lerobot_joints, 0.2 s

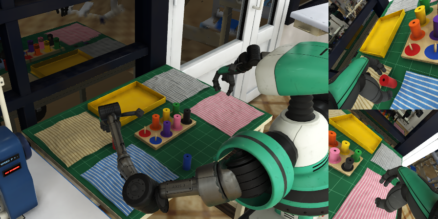R joints 108 75 -92 122 -113 69 -129, 511 -262 950, -1 0 -100, 100 1 -1, 38, tips 15 20 124, 24 73 125, 7 73 125, -10 41 66, -22 39 60. L joints 63 36 -41 78 62 -68 -11, 653 193 850, 0 0 -100, -82 57 0, 51, tips 15 -14 125, 24 -80 125, 6 -80 126, -10 -40 66, -22 -40 59. Torso joints 198. Base. Camera -272 853 1764, 58 -58 -57, -68 -73 4
{"right_j1.pos": 107.7, "right_j2.pos": 75.4, "right_j3.pos": -91.8, "right_j4.pos": 122.3, "right_j5.pos": -113.3, "right_j6.pos": 69.0, "right_j7.pos": -129.2, "right_grip.pos": 40, "right_thumb_x.pos": 14.5, "right_thumb_y.pos": 20.1, "right_thumb_z.pos": 124.2, "right_index_x.pos": 24.1, "right_index_y.pos": 73.4, "right_index_z.pos": 125.1, "right_middle_x.pos": 6.6, "right_middle_y.pos": 72.8, "right_middle_z.pos": 125.4, "right_ring_x.pos": -9.8, "right_ring_y.pos": 40.6, "right_ring_z.pos": 66.0, "right_little_x.pos": -21.7, "right_little_y.pos": 38.7, "right_little_z.pos": 59.9, "left_j1.pos": 63.3, "left_j2.pos": 35.8, "left_j3.pos": -41.5, "left_j4.pos": 77.6, "left_j5.pos": 62.0, "left_j6.pos": -68.3, "left_j7.pos": -11.1, "left_grip.pos": 53, "left_thumb_x.pos": 15.3, "left_thumb_y.pos": -13.8, "left_thumb_z.pos": 124.5, "left_index_x.pos": 23.6, "left_index_y.pos": -80.2, "left_index_z.pos": 125.2, "left_middle_x.pos": 6.0, "left_middle_y.pos": -79.9, "left_middle_z.pos": 125.7, "left_ring_x.pos": -9.8, "left_ring_y.pos": -40.0, "left_ring_z.pos": 65.6, "left_little_x.pos": -21.5, "left_little_y.pos": -39.6, "left_little_z.pos": 59.1, "t1.pos": 198.1, "forward.pos": 0.0, "left.pos": 0.0, "turn_left.pos": 0.0}

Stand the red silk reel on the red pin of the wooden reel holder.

{"right_j1.pos": 107.7, "right_j2.pos": 75.4, "right_j3.pos": -91.8, "right_j4.pos": 122.3, "right_j5.pos": -113.3, "right_j6.pos": 69.0, "right_j7.pos": -129.2, "right_grip.pos": 40, "right_thumb_x.pos": 14.6, "right_thumb_y.pos": 20.0, "right_thumb_z.pos": 124.2, "right_index_x.pos": 24.0, "right_index_y.pos": 73.5, "right_index_z.pos": 125.1, "right_middle_x.pos": 6.5, "right_middle_y.pos": 73.4, "right_middle_z.pos": 125.4, "right_ring_x.pos": -9.9, "right_ring_y.pos": 40.7, "right_ring_z.pos": 65.7, "right_little_x.pos": -21.1, "right_little_y.pos": 39.2, "right_little_z.pos": 59.6, "left_j1.pos": 63.3, "left_j2.pos": 35.8, "left_j3.pos": -41.4, "left_j4.pos": 77.6, "left_j5.pos": 62.0, "left_j6.pos": -68.3, "left_j7.pos": -11.0, "left_grip.pos": 42, "left_thumb_x.pos": 15.3, "left_thumb_y.pos": -19.7, "left_thumb_z.pos": 124.5, "left_index_x.pos": 23.6, "left_index_y.pos": -75.0, "left_index_z.pos": 125.2, "left_middle_x.pos": 6.0, "left_middle_y.pos": -74.0, "left_middle_z.pos": 125.8, "left_ring_x.pos": -9.9, "left_ring_y.pos": -40.7, "left_ring_z.pos": 64.9, "left_little_x.pos": -21.4, "left_little_y.pos": -39.6, "left_little_z.pos": 59.2, "t1.pos": 198.1, "forward.pos": 0.0, "left.pos": 0.1, "turn_left.pos": 0.0}
